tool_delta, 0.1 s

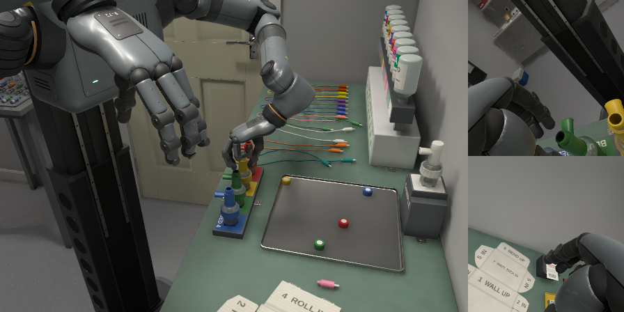R -99 222 423, 0 100 0, 79 0 -61, 96, tips 17 -13 122, 29 106 123, 6 107 125, -18 107 121. L 0 574 879, -12 99 -8, 99 13 11, 27, tips 17 -27 123, 26 -71 124, 6 -70 125, -13 -41 60. Base. Camera 729, -2 53 85, 100 4 0

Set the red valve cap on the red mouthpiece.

R500500500 L481545498496499479506t500504500i500499500m500498500r500501505 B500500500
